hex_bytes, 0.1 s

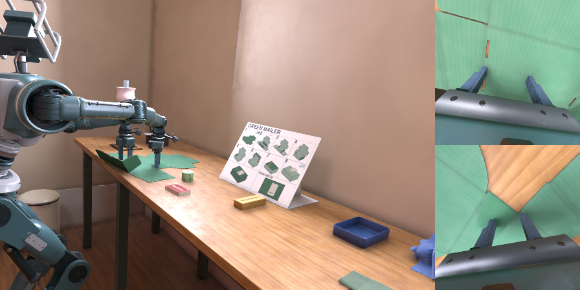R -265 423 1569, 0 100 0, 8 0 -100, 53. L -440 431 1628, 0 100 1, 68 0 -73, 83. Base. Camera 1226, 2 19 98, 100 -8 0

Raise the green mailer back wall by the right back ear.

7FC8247E18017FB8328328008008008008008003C8800800800
